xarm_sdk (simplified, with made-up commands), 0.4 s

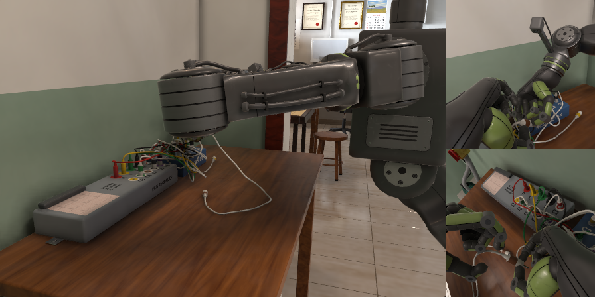R 483 -6 126, -74 40 -54, 66 61 -45, 1, tips 18 35 106, 19 56 108, 7 45 62, -10 43 55, -22 42 51. L 476 9 171, 28 -58 -77, -92 7 -38, 22, tips 17 -21 106, 17 -72 108, 7 -43 75, -10 -40 66, -21 -39 59. Base. Camera 33 881 333, 40 -89 -23, -91 -41 1
right.set_servo_cartesian([483.4, -5.9, 125.6, -140.2, -45.5, 102.1])
right.set_gripper_position(9)
right.move_thumb(17.9, 34.5, 105.8)
right.move_index(18.6, 56.3, 107.5)
right.move_middle(6.7, 44.9, 62.2)
right.move_ring(-9.9, 43.4, 55.4)
right.move_little(-22.0, 41.7, 50.7)
left.set_servo_cartesian([476.3, 9.1, 170.5, -153.7, -30.9, -108.3])
left.set_gripper_position(190)
left.move_thumb(17.0, -21.3, 106.2)
left.move_index(16.6, -72.3, 107.8)
left.move_middle(6.5, -43.3, 74.7)
left.move_ring(-10.0, -40.3, 66.5)
left.move_little(-21.3, -39.4, 59.2)
base.move(0.0, 0.0, 0.0)

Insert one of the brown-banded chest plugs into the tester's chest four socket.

right.set_servo_cartesian([486.1, -6.8, 130.6, -137.9, -46.6, 100.1])
right.set_gripper_position(0)
right.move_thumb(18.4, 42.4, 102.2)
right.move_index(19.8, 48.7, 103.6)
right.move_middle(6.7, 45.0, 62.2)
right.move_ring(-10.0, 43.6, 55.3)
right.move_little(-21.7, 41.7, 50.6)
left.set_servo_cartesian([475.9, 3.1, 168.3, -153.6, -30.9, -108.3])
left.move_thumb(17.0, -21.3, 106.9)
left.move_index(16.6, -72.1, 107.7)
left.move_middle(6.5, -43.3, 74.8)
left.move_ring(-10.1, -40.4, 66.7)
left.move_little(-21.0, -39.4, 59.2)
base.move(0.0, -0.1, 0.0)
